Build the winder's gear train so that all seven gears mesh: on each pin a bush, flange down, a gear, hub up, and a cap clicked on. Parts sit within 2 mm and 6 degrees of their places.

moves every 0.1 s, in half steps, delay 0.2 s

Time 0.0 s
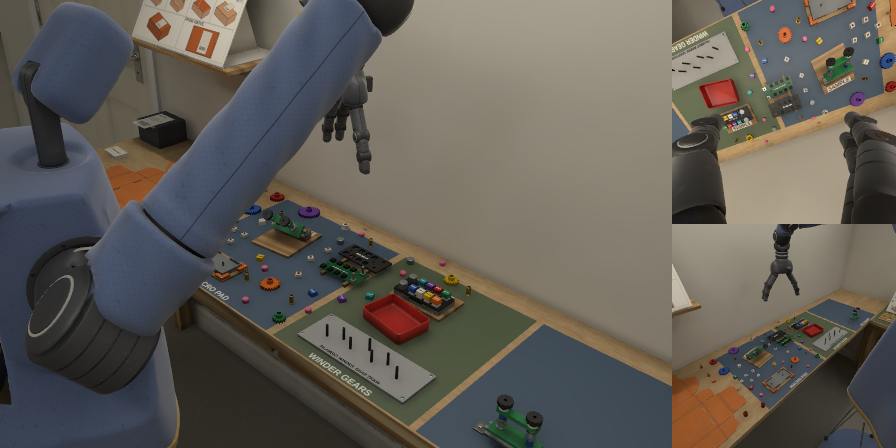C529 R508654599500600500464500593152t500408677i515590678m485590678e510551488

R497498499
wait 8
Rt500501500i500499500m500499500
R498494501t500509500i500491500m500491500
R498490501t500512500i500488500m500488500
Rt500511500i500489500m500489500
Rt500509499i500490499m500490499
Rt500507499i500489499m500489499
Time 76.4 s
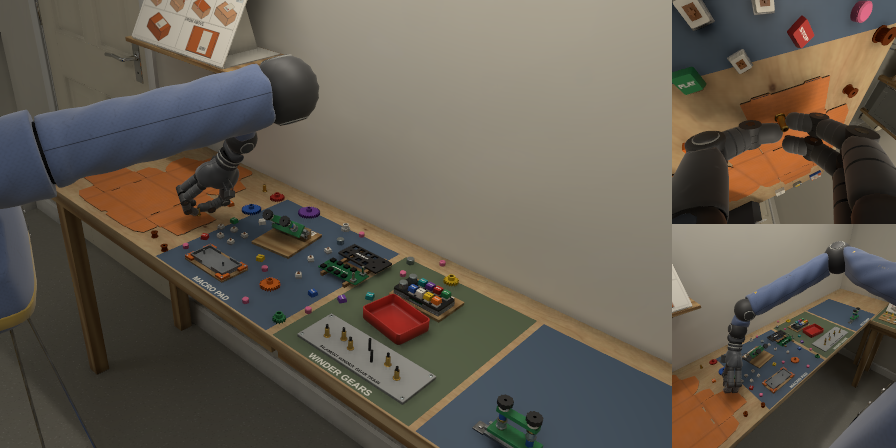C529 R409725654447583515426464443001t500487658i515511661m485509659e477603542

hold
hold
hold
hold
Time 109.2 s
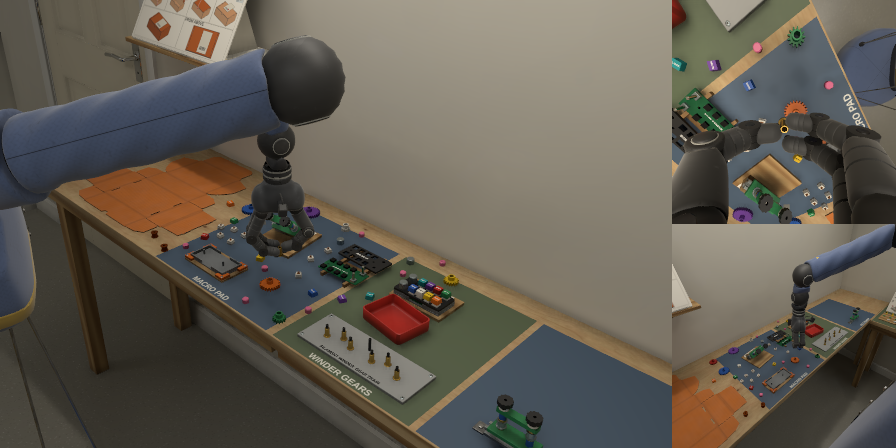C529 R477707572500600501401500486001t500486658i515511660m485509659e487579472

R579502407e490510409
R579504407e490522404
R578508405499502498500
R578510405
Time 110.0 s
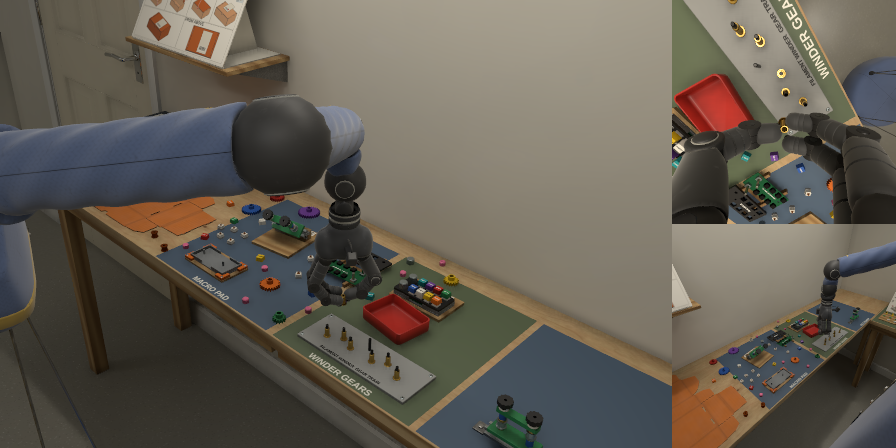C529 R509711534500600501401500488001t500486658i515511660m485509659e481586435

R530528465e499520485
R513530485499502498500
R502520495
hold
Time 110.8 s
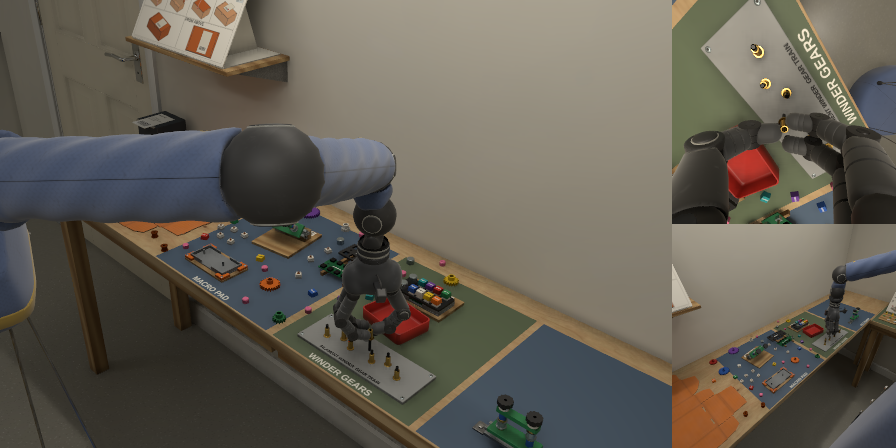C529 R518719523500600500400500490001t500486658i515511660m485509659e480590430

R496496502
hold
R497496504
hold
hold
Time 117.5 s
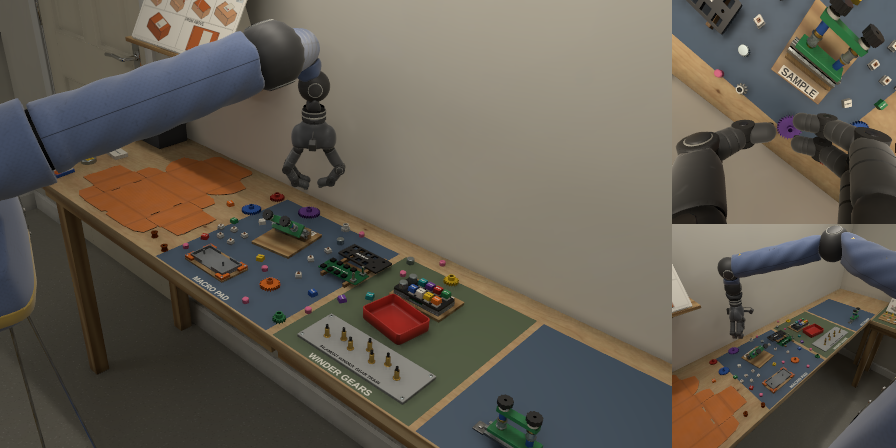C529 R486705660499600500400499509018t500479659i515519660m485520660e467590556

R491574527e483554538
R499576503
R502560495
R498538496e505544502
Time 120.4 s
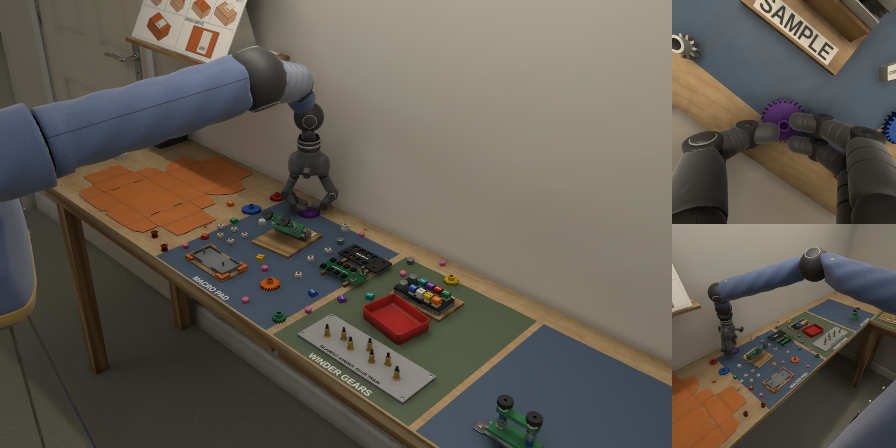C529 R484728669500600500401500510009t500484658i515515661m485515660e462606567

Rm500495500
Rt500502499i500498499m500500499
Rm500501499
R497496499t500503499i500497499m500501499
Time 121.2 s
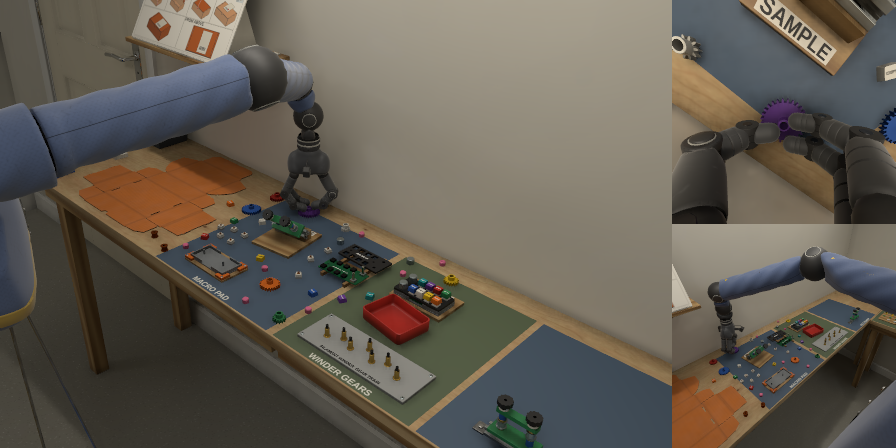C529 R484726669500600500401500510006t500484658i515514660m485510659e462604567

R497498499
hold
R497494499
R499474498
R497452499
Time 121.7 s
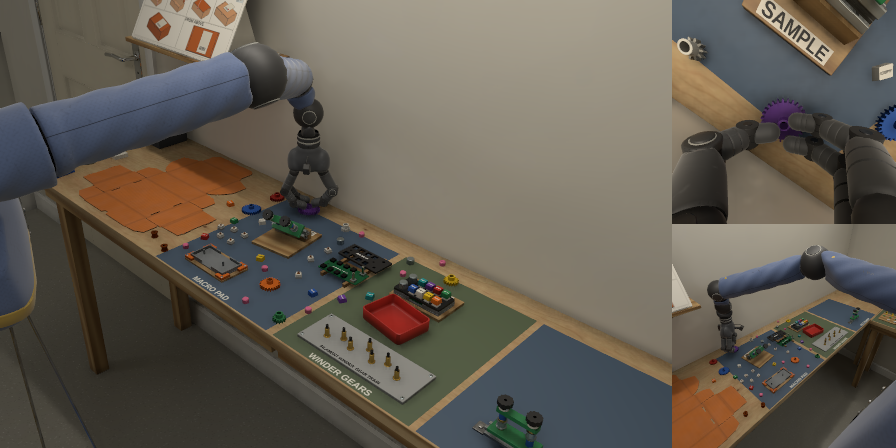C529 R484725669500600500401500510006t500484658i515514660m485510659e462604567

R498426501
R498410496
R495410471500496500500
R494422443500490500500e527438442
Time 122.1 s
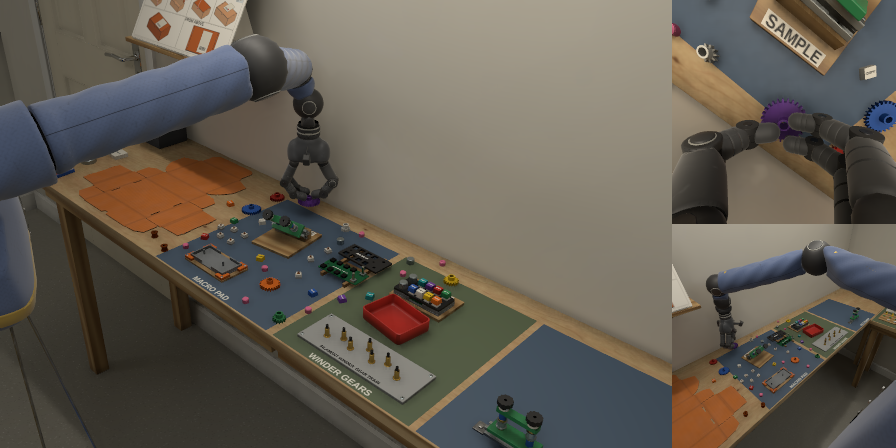C529 R484714669500600500401500510006t500484658i515514660m485510659e462596564

R504448409500486500500e543446416
R513472384498484501500
R522488370499486503500
R526492373499486503500
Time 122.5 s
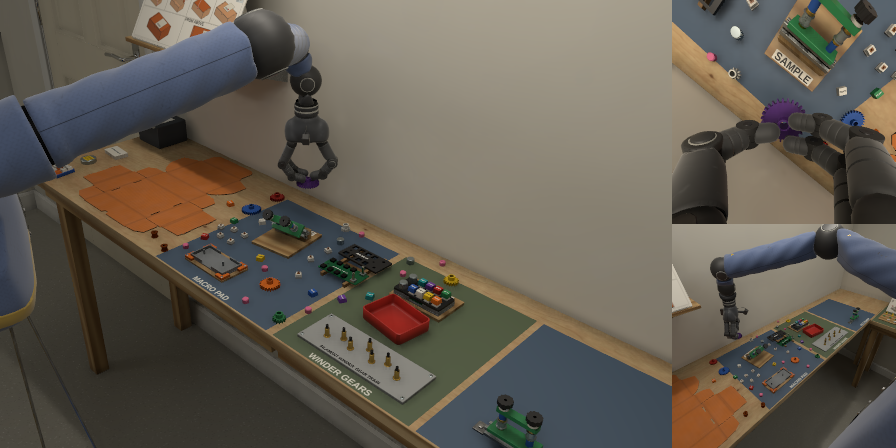C529 R484701655501600501400501503006t500484658i515514660m485510659e471583546

R529494374499488503500e541482390
R530494376498488501500
R530494376498488501500
R531496375498488501500
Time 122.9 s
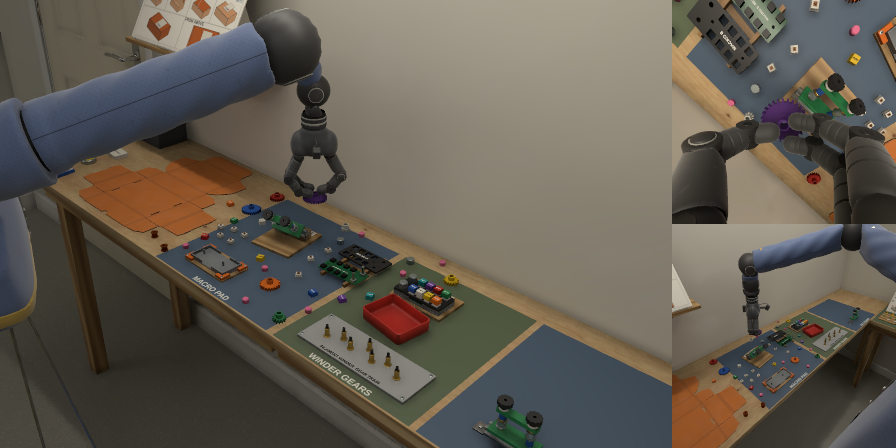C529 R490699628500600501400500493006t500484658i515514660m485510659e481578520

R534498376498488501500e520490392
R535496377498488501500e514490394
R533496378498490501500e510492394
R533498378498490501500e505496394
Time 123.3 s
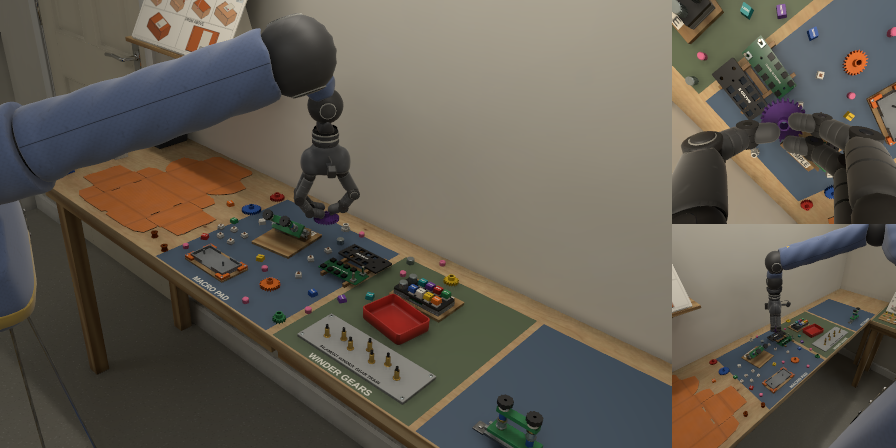C529 R498699601500600501401501484006t500484658i515514660m485510659e485575495

R535500377498490501500e501496394
R536500379498488501500
R536502379498488501500
R536502379497488499500
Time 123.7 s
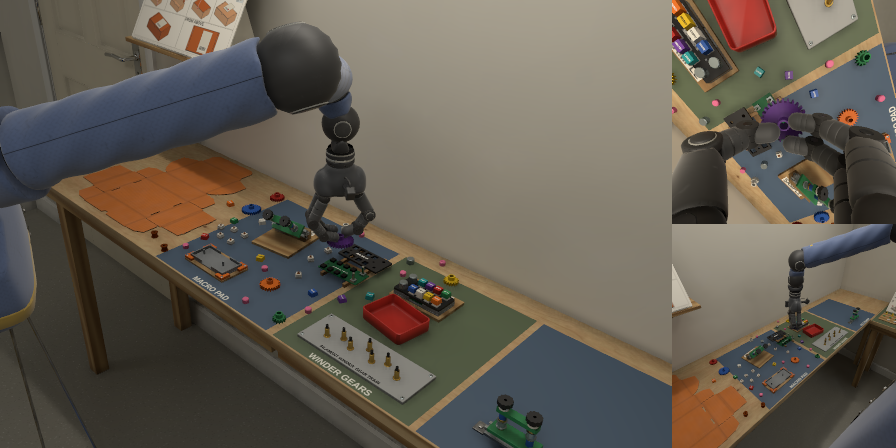C529 R505699575500600501403500477006t500484658i515514660m485510659e485574472

R536502379497490499500e487502402
R536502379500490500500e481500404
R536504379500488500500
R538506378497488499500
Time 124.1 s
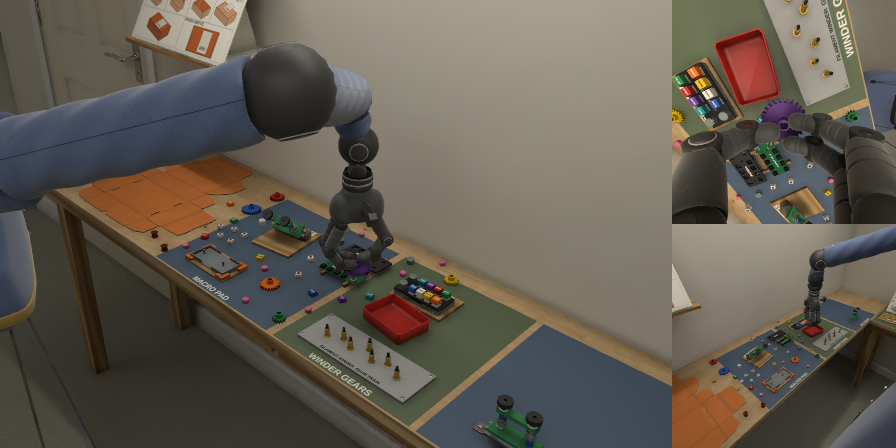C529 R514700550500600500405500469006t500484658i515514660m485510659e482574449

R537510381497488499500
R537512381498486501500e475514419
R537516386500484500500e476526420
R534524394499484498500e480550420
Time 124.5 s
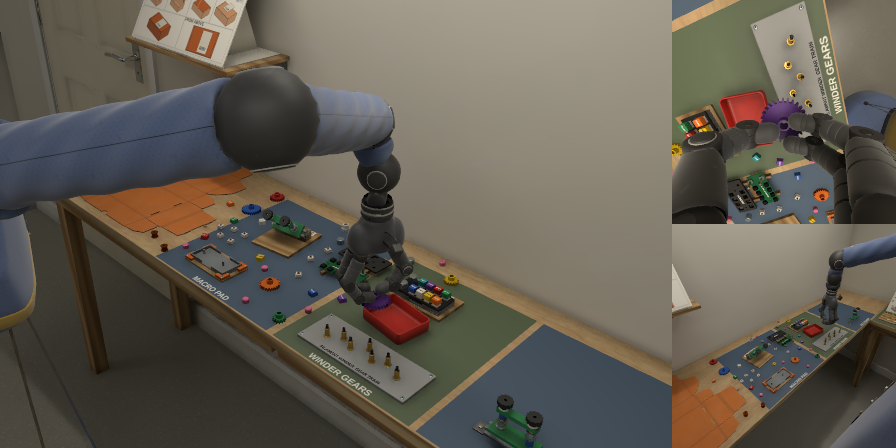C529 R522702524500600500408500460006t500484658i515514660m485510659e476577430

R523542421497486499500
R513554453497490499500
R505552484
R499542498499498498500
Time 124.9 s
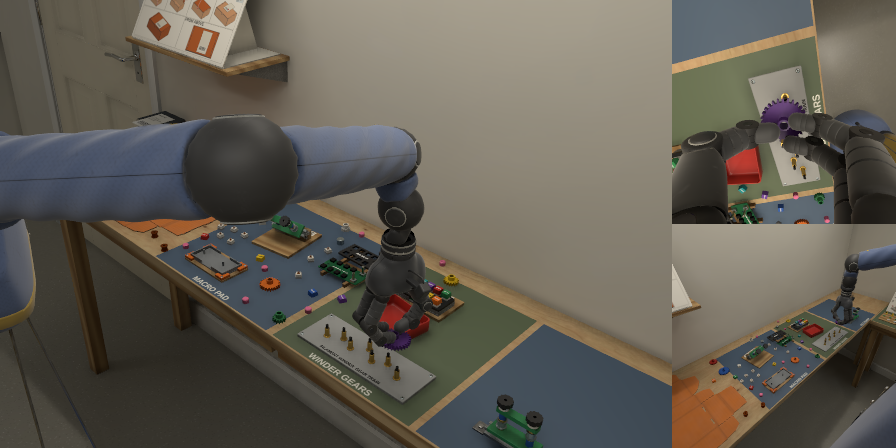C529 R529710504499600501413500450006t500484658i515514660m485510659e474585418

R496522502
hold
hold
hold
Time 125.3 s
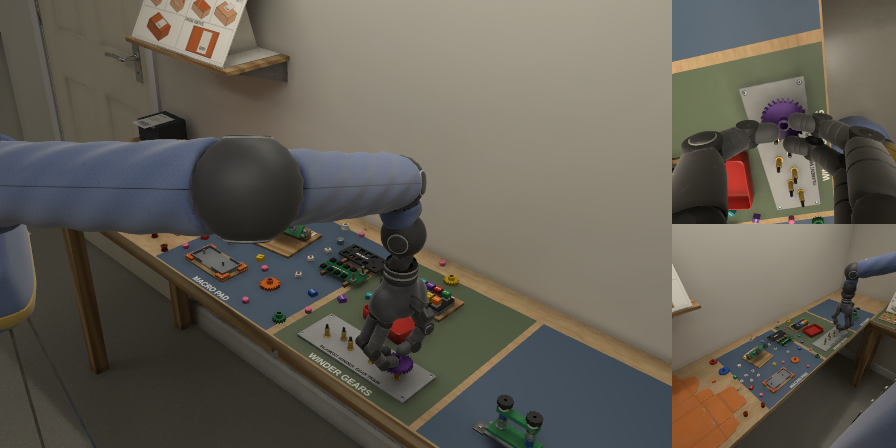C529 R529718503500600500414500449006t500484658i515514660m485510659e475588418

hold
hold
R497496504
R498496505
hold
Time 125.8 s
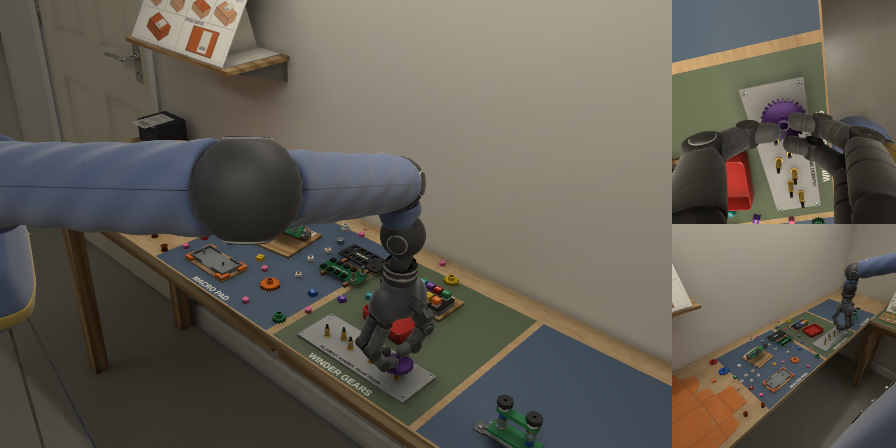C529 R529718503500600500414500449006t500484658i515514660m485510659e475588418

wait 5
R498498501
R497500499e502518495
R497506499e504528494
R497512499e504530494
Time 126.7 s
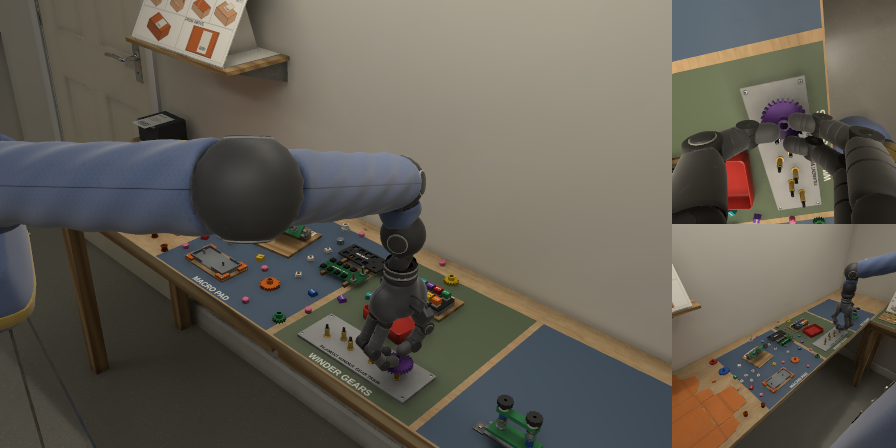C529 R529718503500600500414500449006t500484658i515514660m485510659e475589418

R498510501t500502498i500498500
R496508502
R496506502
R496508502
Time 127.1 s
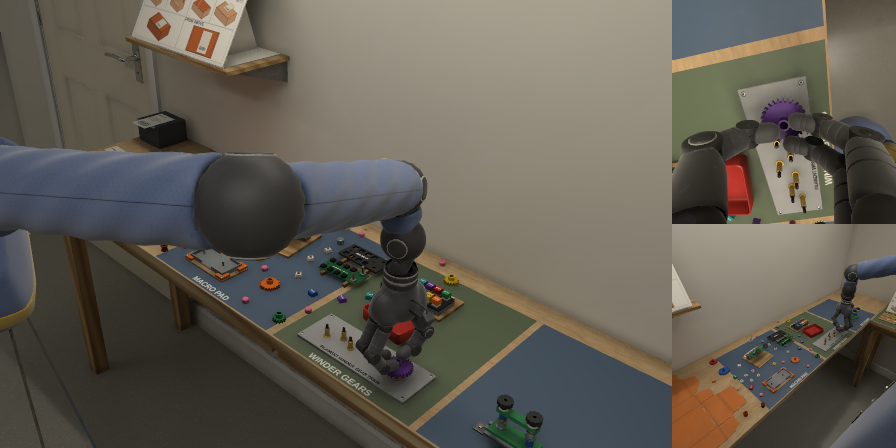C529 R529720503500600500414500449006t500484658i515514660m485510659e475593418

R498512501
R498512501
R497512499
R496510500
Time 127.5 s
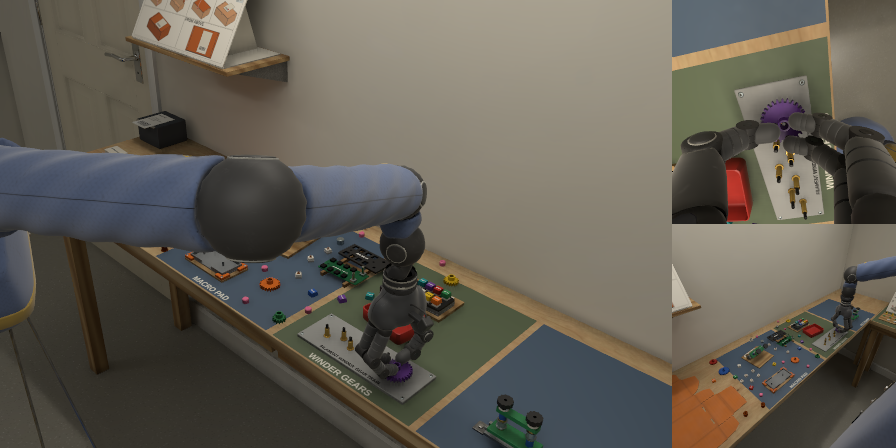C529 R529723503500600500414500449006t500484658i515514661m485510659e476594418

hold
hold
hold
hold
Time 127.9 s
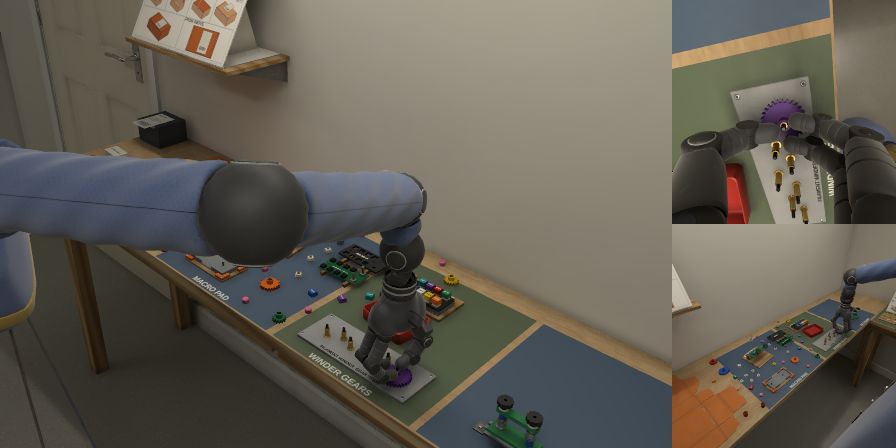C529 R529725503500600500414500449006t500484658i515514661m485510659e476595418

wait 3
Rt500501500i500499499
Rt500501500i500499500
Rt500498500i500502500m500502500
R497496499t500497500i500503500m500503500
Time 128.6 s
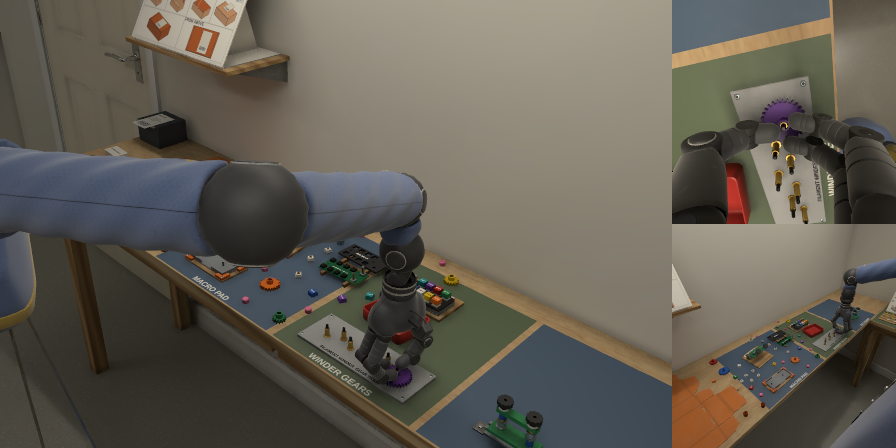C529 R529725503500600500414500449006t500484658i515514661m485510659e476595418

Rt500496500i500504500m500504500
Rt500498500m500505500
Rt500500501i500501500m500505501
Rt500501500i500500499
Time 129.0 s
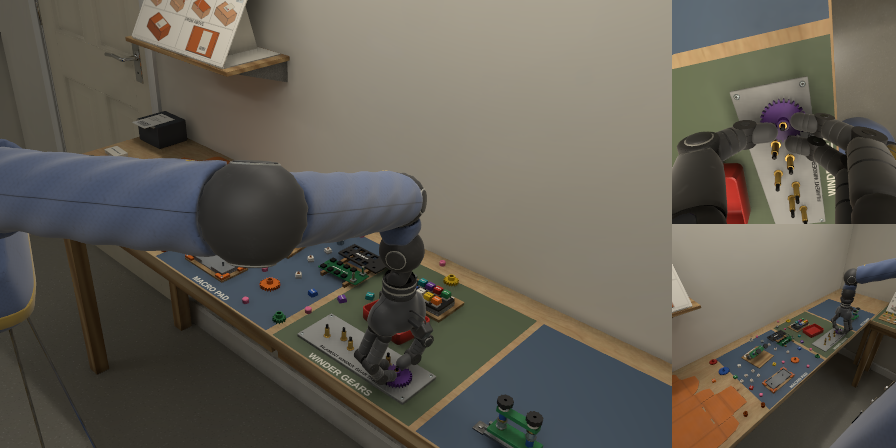C529 R529725503500600500414500449013t500480658i515518661m485514659e476595418

hold
hold
R496486502
R496468502
R492452506500512500500t500498500i500502500m500503500
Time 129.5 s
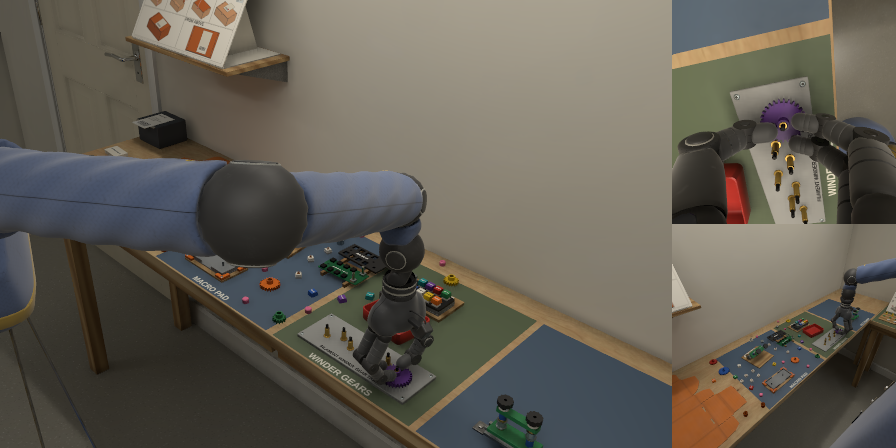C529 R529725503500600500414500449014t500481658i515518660m485517660e476595418

R484448513500532500500
R467454528500552500500m500502500
R445466546500566500500
R428474558500574500500
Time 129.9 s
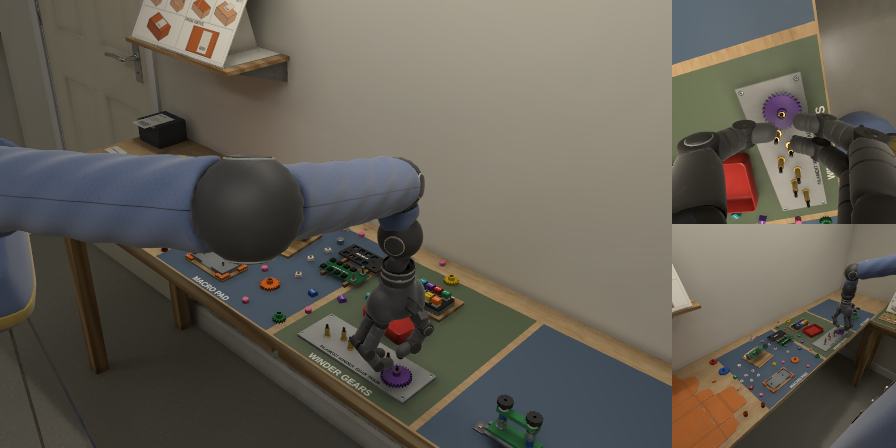C529 R527716504500600500407500463017t500479658i515519660m485519660e475593416

R419482567500574500500
R416488569498572501500
R413494572499570503500
R411498573501570502500e521506546
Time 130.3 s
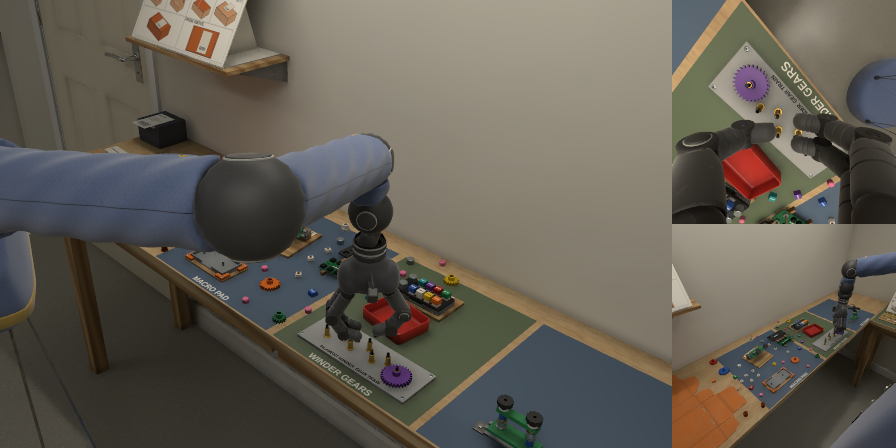C529 R510711519501600500402501521018t500479658i515520660m485519660e477594421

R411500572501572502500e521506546
R412504571501570502500e522510554
R416510569500570500500e524518553
R420516564500572500500e523520560
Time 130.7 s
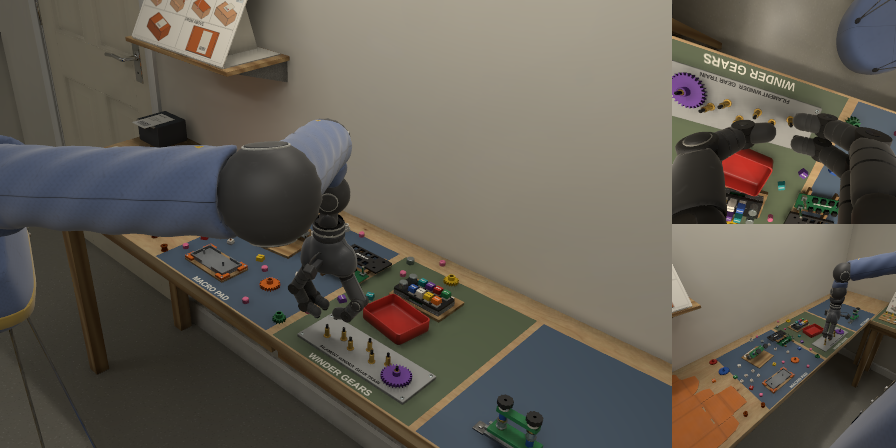C529 R492712534500600500425500566018t500479658i515520660m485519660e482595432

R425522560503572501500e520520557
R440528550503568501500e514492555
R457534535501560502500e510480551
R476534519501540502500e506496530
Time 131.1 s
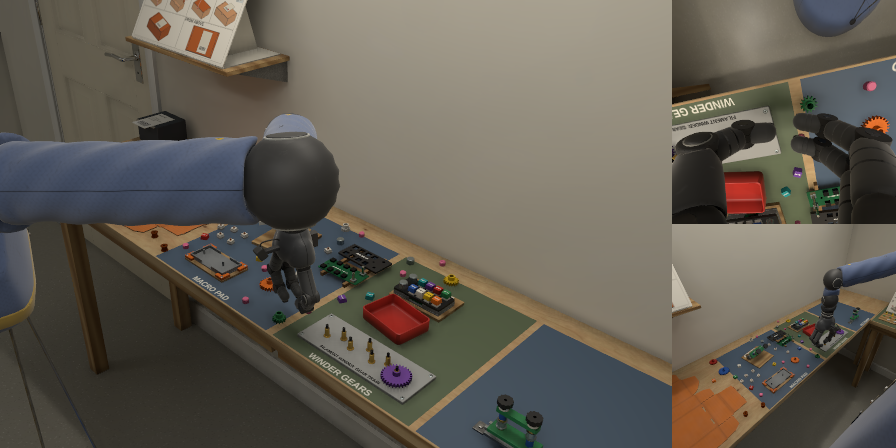C529 R478716545500600500462500592018t500479658i515520660m485519660e486596445

R489532505500520500500
R497520499502508499500
hold
hold
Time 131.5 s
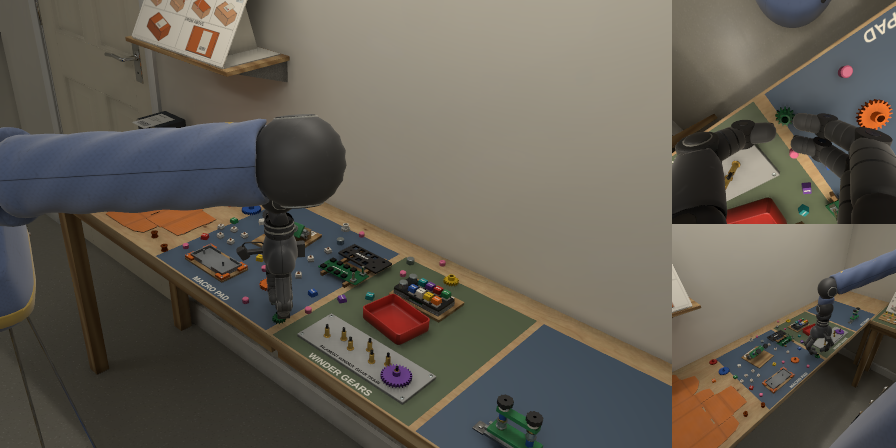C529 R474724548500600499486501599018t500479658i515520660m485519660e488596450

hold
hold
hold
hold
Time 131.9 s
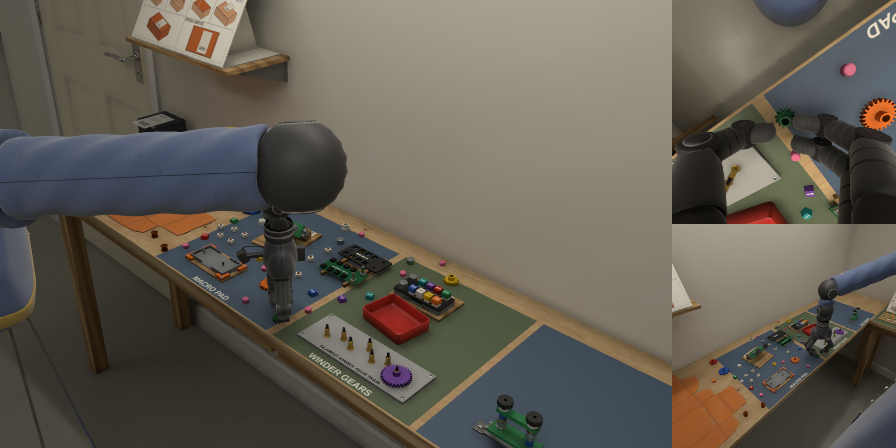C529 R474724548500600500487500599018t500479658i515520660m485519660e488596450

hold
R497506504t500501500
R497514504t500502499i500498499m500498499
R499516503t500504500i500497500m500497500
R498512501t500504500i500495500m500495500
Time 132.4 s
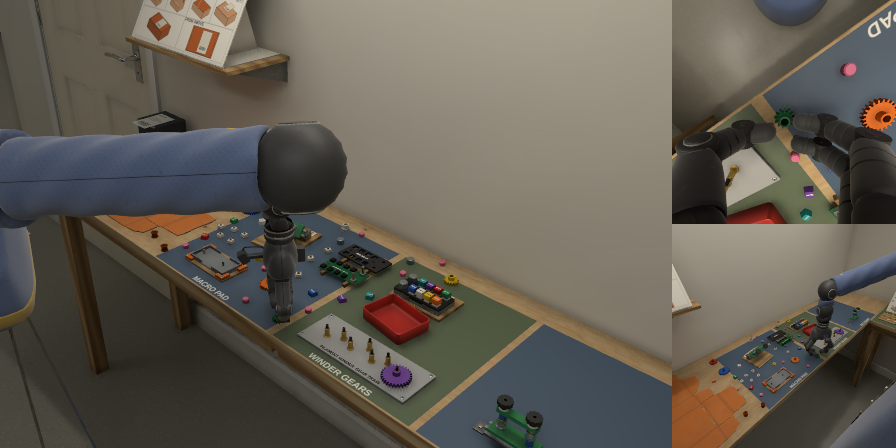C529 R474726548500600500487500599017t500480658i515519660m485519660e488597451

R496506502t500504501
Rt500503501i500495500m500495500
Rt500500501i500495500m500495500
Rt500498500i500501500m500495500
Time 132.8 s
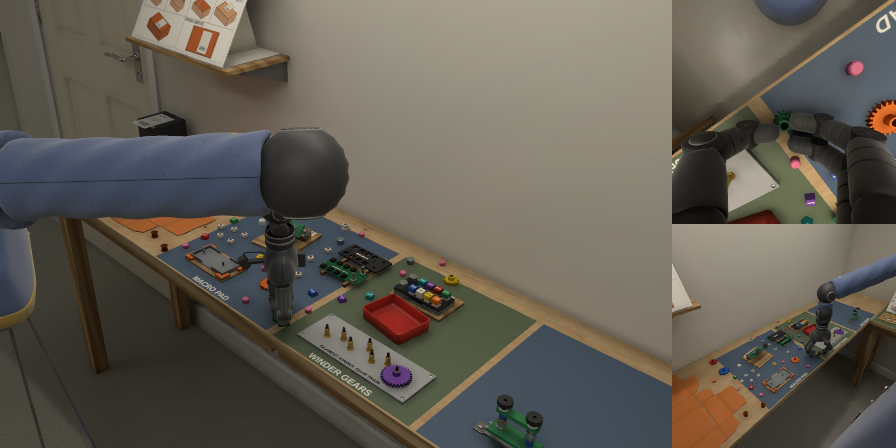C529 R474728549500600500487500599008t500484659i515515660m485514660e488599451

Rm500495500
Rt500500499i500499499m500498500
Rt500503499i500497499m500500499
R498496501
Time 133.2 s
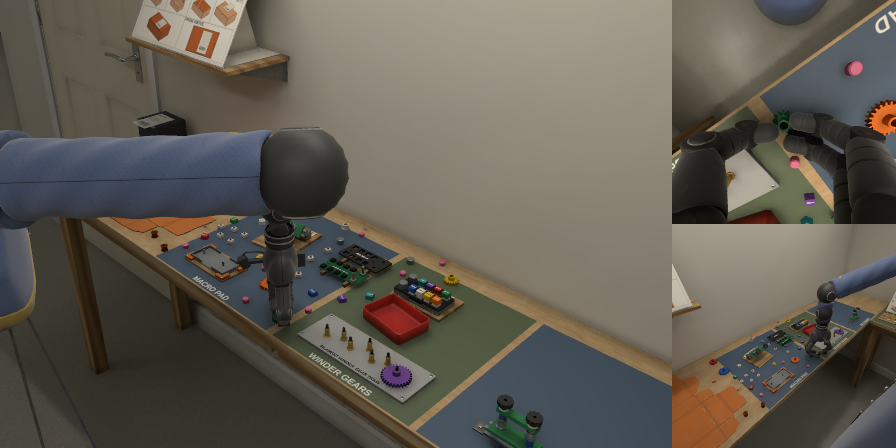C529 R474728549500600500487500599007t500483658i515515660m485509660e488599451

R498486501
R498478501i500497499
R497482499
hold
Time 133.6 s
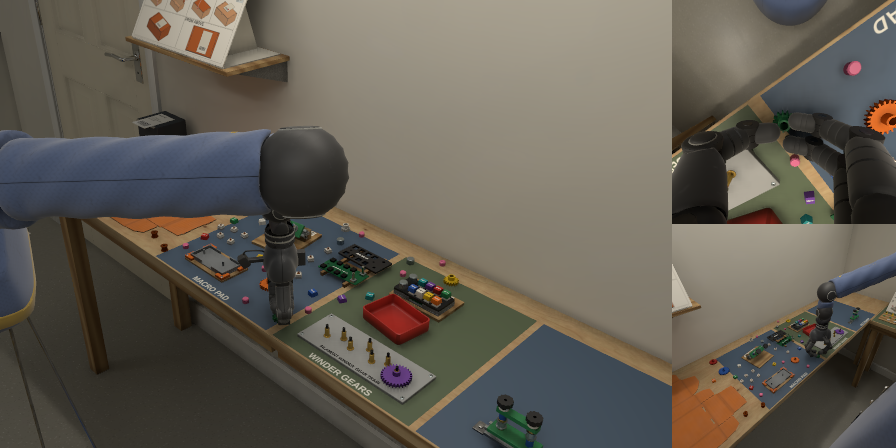C529 R474726549500600500487500599006t500484658i515514660m485510659e488598451

hold
hold
hold
R504480498500510500500
R513464491500520500500
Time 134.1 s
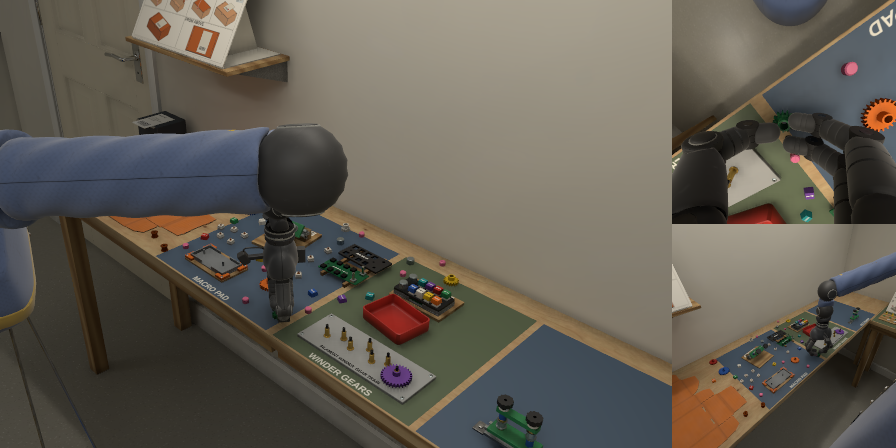C529 R474725548500600500487500599006t500484658i515514660m485510659e488597450

R533458477500530500500e487480462
R550460462500538500500e483482448
R570462447500542500500e479490435
R583468438498546501500e479498430
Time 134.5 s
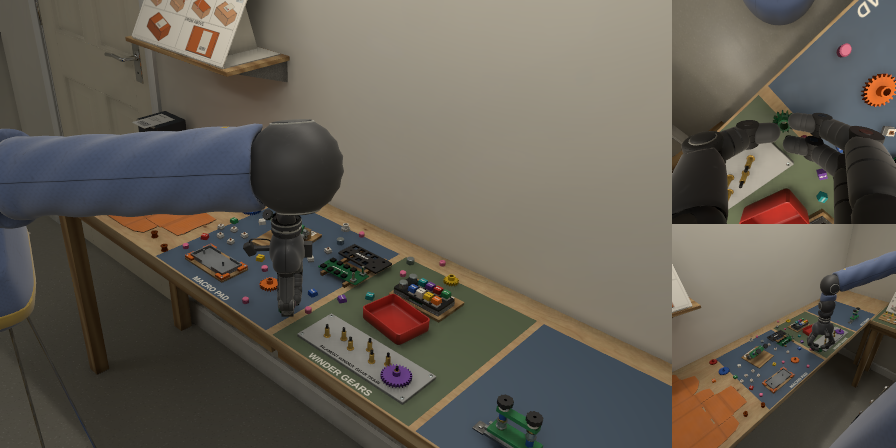C529 R481718544500600500507500600006t500484658i515514660m485510659e485593443

R592474434498546501500e479502435
R594480433499546498500e479504441
R593486431499546498500e480506447
R591488432499546498500e483506457
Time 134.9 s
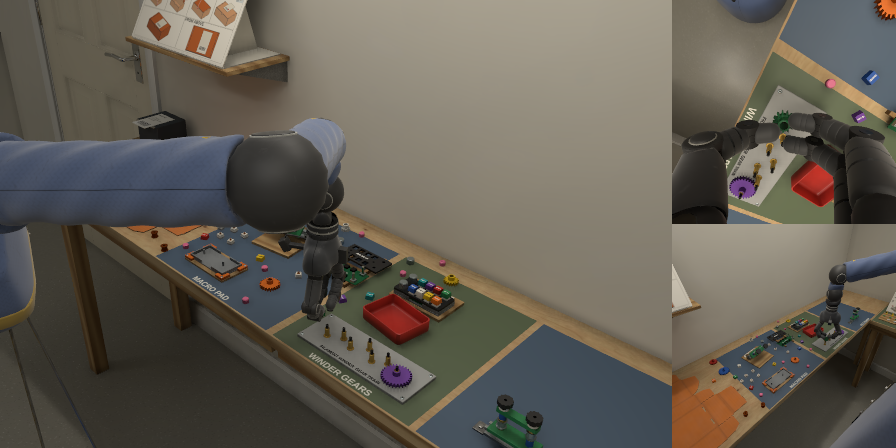C529 R502712528499600500543500590006t500484658i515514660m485510659e481593429

R590492435499546498500
R585498437499546498500
R572508446499546498500
R555514459499542498500
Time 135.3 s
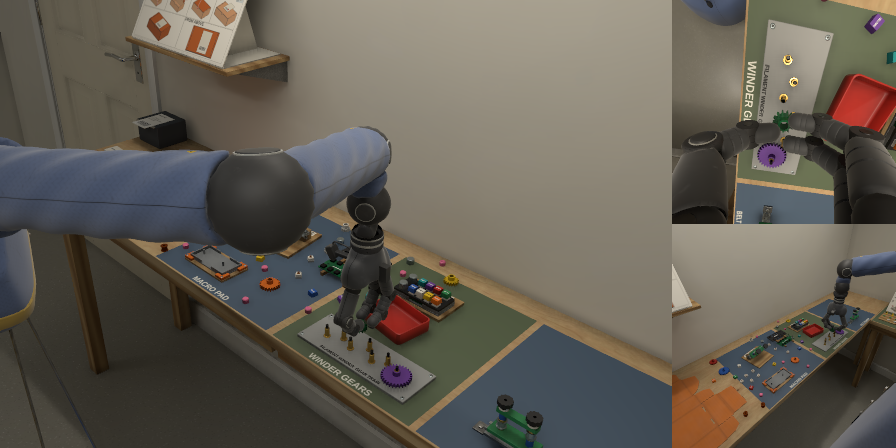C529 R519712516499600501568500573006t500484658i515514660m485510659e477595421

R533522477499530498500
R513526489499516498500e504514504
R499516498499508498500
R496504502499502498500
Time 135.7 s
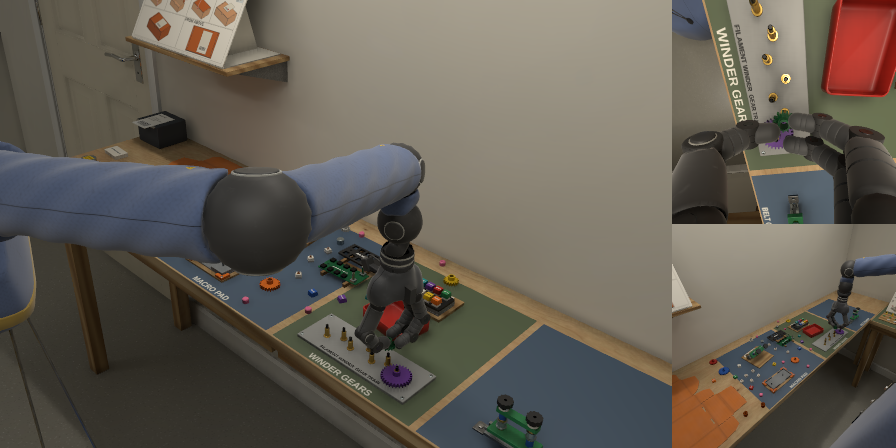C529 R528717509499600500583501556006t500484658i515514660m485510659e477598419

R496498502
hold
R498496501499500498500
hold
hold
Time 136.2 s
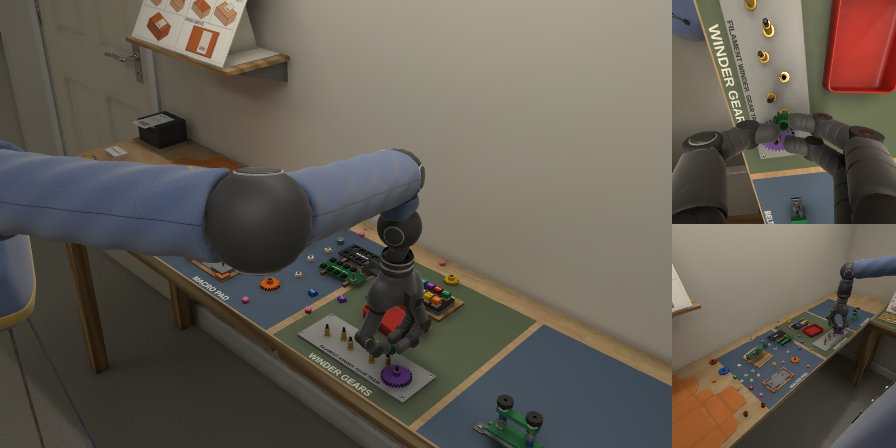C529 R528717509500600500583500555006t500484658i515514660m485510659e477598420

hold
R496500502
R496504502
R496508502
R498510501
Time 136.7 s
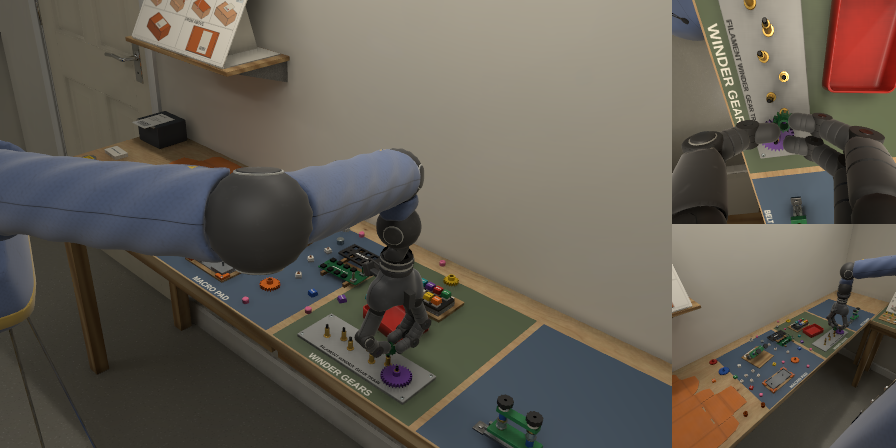C529 R528718510500600500583500555006t500484658i515514660m485510659e477599420

R498510501
R498508501
R496506502
R496508502
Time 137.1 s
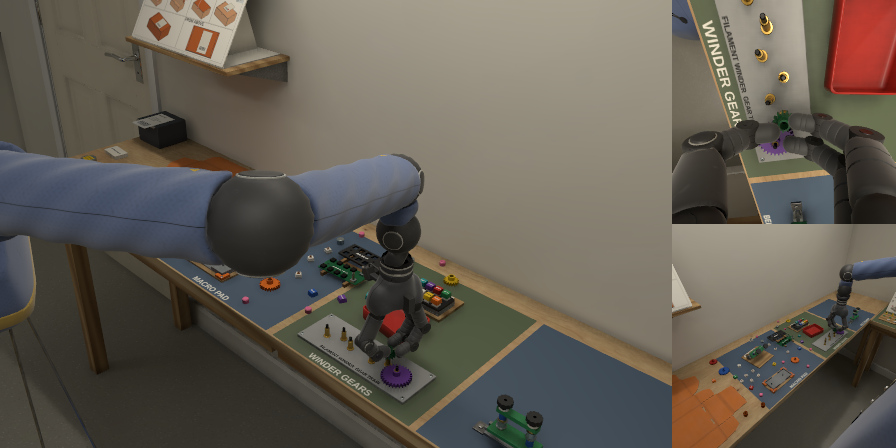C529 R528721510500600500583500555006t500484658i515514660m485510659e478600420

R496510502
R497512499
R497512499
R498510501
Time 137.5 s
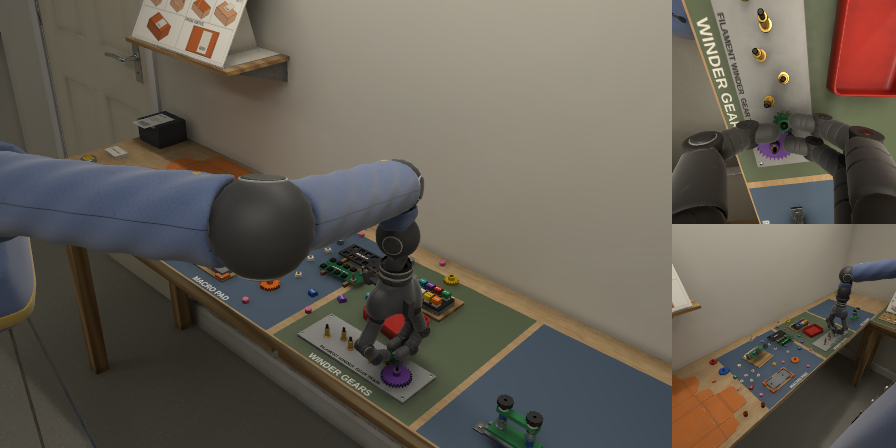C529 R528723510500600500583500555006t500484658i515514660m485510659e478601420

R498504501
hold
hold
hold
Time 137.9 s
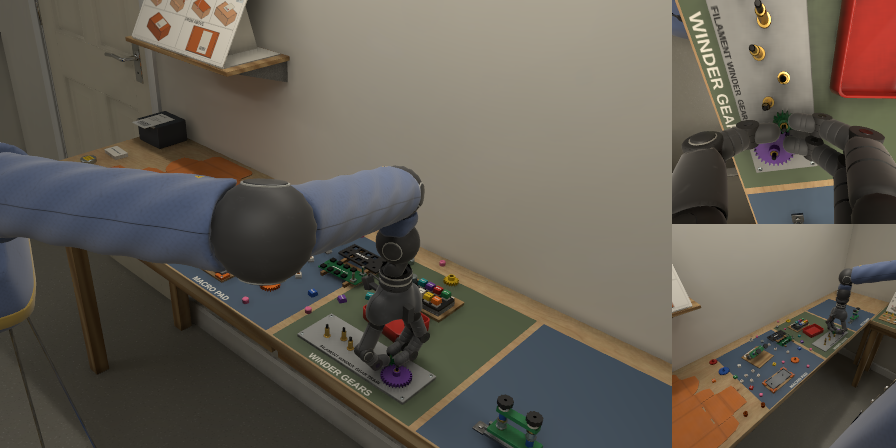C529 R528725510500600500583500555006t500484658i515514660m485510659e478602421

hold
hold
R496498502
hold
hold
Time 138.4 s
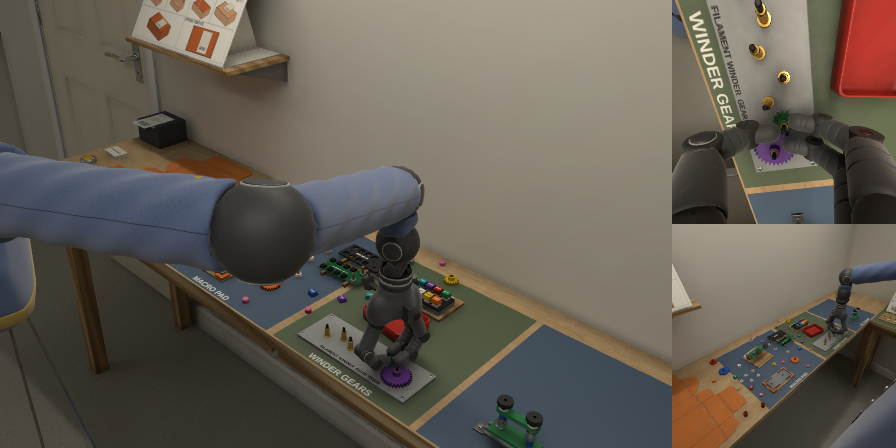C529 R528725510500600500583500555006t500484658i515514660m485510659e478602421

hold
Rt500501500i500498499
Rt500501500i500499500
Rt500499500i500501500m500502500
Rt500497500i500503500m500503500
Rt500496500i500504500m500504500
hold
R498496501t500499500i500501500m500504500
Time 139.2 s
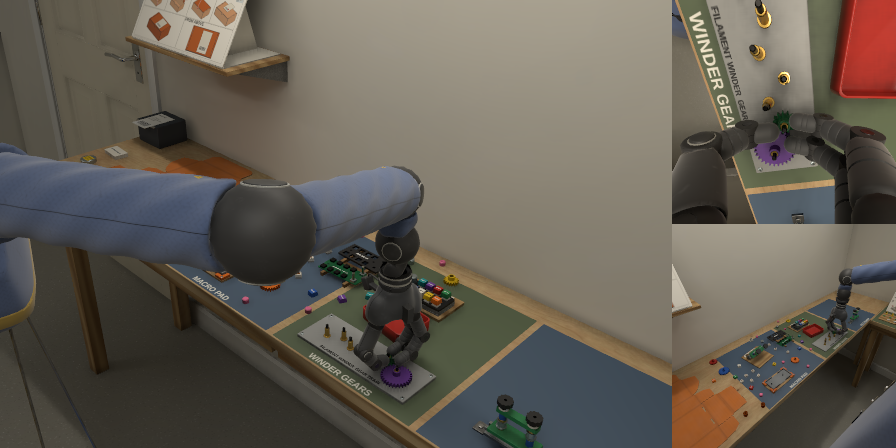C529 R528725510500600500583500555010t500482659i515516660m485512659e478603421

hold
Rm500503501
hold
R498486501
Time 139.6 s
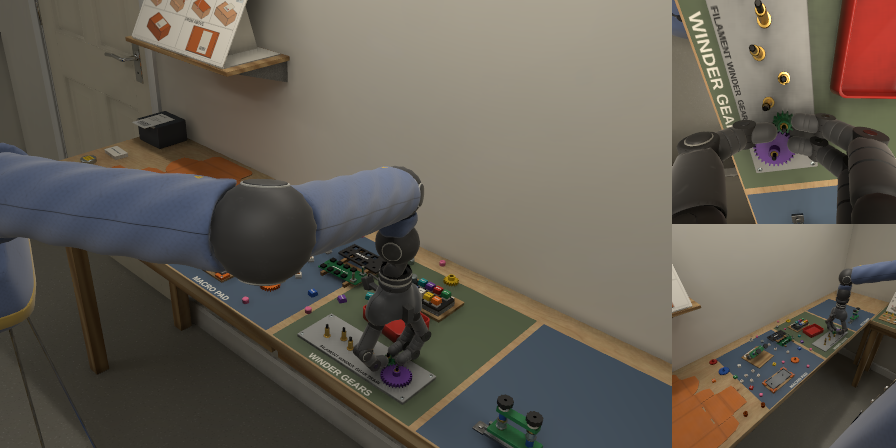C529 R528725510500600500583500555014t500480659i515518660m485516659e478602421

R498462501
R498434501t500499500i500502500m500503500e494470496
R496412502e491458496
R496392502e488458490
R498376501t500499500e487454493
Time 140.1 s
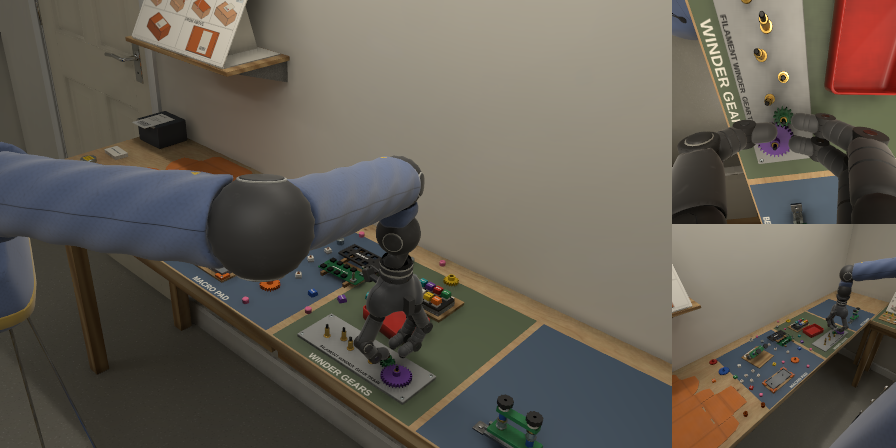C529 R528716510500600500583500555016t500480658i515518660m485518660e477596419

R494384514501498502500e491440509
R482412545501492502500e497418539
R471446577499486503500e508420565
R461478605499478503500e521450581
